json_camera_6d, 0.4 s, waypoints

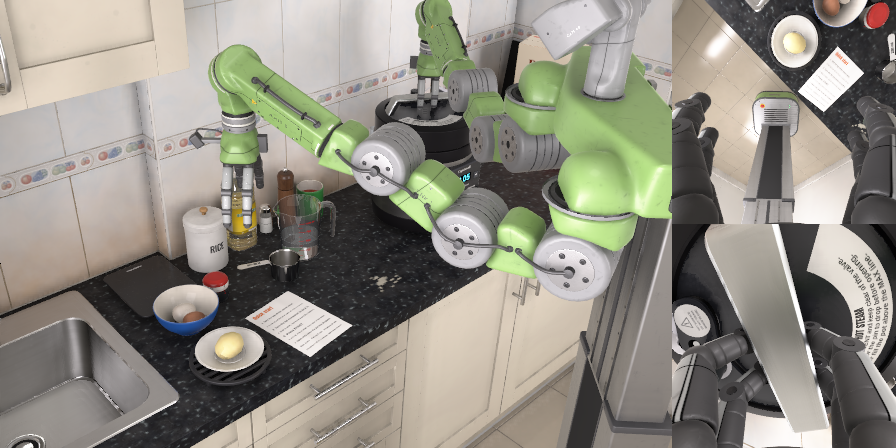R 249 -329 2056, -1 84 54, -9 54 -84, 2, tips 17 -17 144, 18 2 142, -18 12 144, -18 0 141. L -172 -44 1403, 0 86 51, 6 -51 86, 126, tips 18 74 147, 18 -74 147, -18 -74 147, -18 74 147. Camera 2022, 1 -86 -51
{"right": {"position": [0.249, -0.329, 2.056], "rotation": [0.996, 0.054, -0.069, -0.088, 0.537, -0.839], "gripper": 0.002, "thumb": [0.017, -0.017, 0.144], "index": [0.018, 0.002, 0.142], "middle": [-0.018, 0.012, 0.144], "ring": [-0.018, 0.000, 0.141]}, "left": {"position": [-0.172, -0.044, 1.403], "rotation": [-0.998, -0.035, 0.051, 0.062, -0.511, 0.857], "gripper": 0.126, "thumb": [0.018, 0.074, 0.147], "index": [0.018, -0.074, 0.147], "middle": [-0.018, -0.074, 0.147], "ring": [-0.018, 0.074, 0.147]}}

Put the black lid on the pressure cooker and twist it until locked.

{"right": {"position": [0.247, -0.330, 2.054], "rotation": [0.998, 0.040, -0.046, -0.061, 0.539, -0.840], "gripper": 0.000, "thumb": [0.017, -0.013, 0.142], "index": [0.018, 0.000, 0.141], "middle": [-0.018, 0.008, 0.143], "ring": [-0.018, 0.001, 0.140]}, "left": {"position": [-0.173, -0.043, 1.403], "rotation": [-0.998, -0.036, 0.051, 0.062, -0.512, 0.857], "gripper": 0.126, "thumb": [0.018, 0.074, 0.147], "index": [0.018, -0.074, 0.147], "middle": [-0.018, -0.074, 0.147], "ring": [-0.018, 0.074, 0.147]}}
